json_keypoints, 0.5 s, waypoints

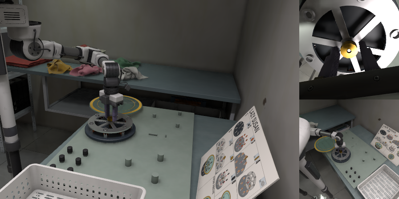R 516 -258 82, 0 0 -100, 25 -97 0, 39. Base. Camera 39 -1178 579, 56 74 -36, 81 -58 7
{"arm": {"points": [515.9, -257.9, 202.3, 508.8, -229.9, 82.1, 523.4, -286.7, 82.4]}, "base": [0.0, 0.0, 0.000]}

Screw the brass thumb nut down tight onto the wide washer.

{"arm": {"points": [516.0, -257.9, 202.0, 513.7, -248.6, 82.0, 518.7, -267.9, 82.1]}, "base": [-0.1, 0.0, 0.000]}
